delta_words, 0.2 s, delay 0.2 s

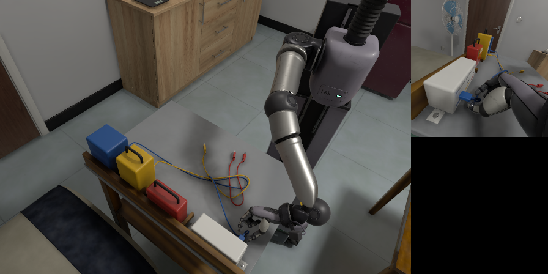R 166 745 329, -48 79 -39, -71 -9 70, 10, tips 13 23 105, 13 55 105, 6 37 62, -8 34 55. Base. Camera 788, 5 73 68, 100 -7 0

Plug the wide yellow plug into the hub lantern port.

R right 15 up 40 away 20 tipaway 0t500500500i500501500r500500500 B500500500
